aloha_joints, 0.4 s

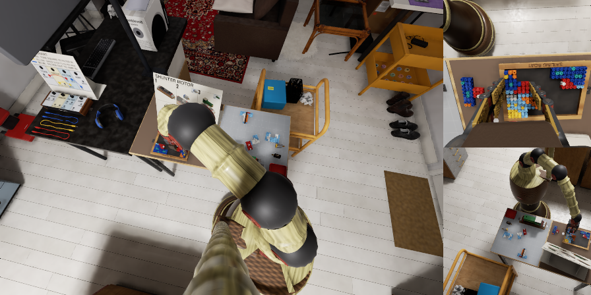R joints -68 40 34 75 0 31 -122, 260 581 50, 0 0 -100, -19 98 0, 58. Torso joints 339. Base. Camera 26 222 1003, 33 13 -93, 38 -92 0
[-1.194, 0.691, 0.599, 1.307, 0.000, 0.541, -2.137, 0.44, 0.339, 0.000, 0.000, 0.000]

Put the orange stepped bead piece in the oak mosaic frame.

[-1.195, 0.697, 0.600, 1.304, 0.001, 0.538, -2.129, 0.39, 0.339, 0.000, 0.000, 0.000]
